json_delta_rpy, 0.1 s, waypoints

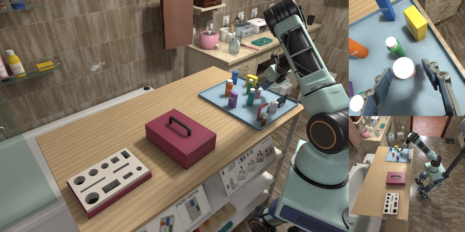R 341 -550 64, 46 -26 -85, -53 -85 -2, 68. Base. Camera 126 610 706, 44 -67 -60, -85 -53 -3

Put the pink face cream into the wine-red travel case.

{"arm": {"position": {"x": 6.1, "y": 0.0, "z": -0.5}, "rotation": {"roll": -0.8, "pitch": -0.1, "yaw": 0.2}}, "base": {"forward": -0.2, "left": 0.1, "turn_left": 0.0}}
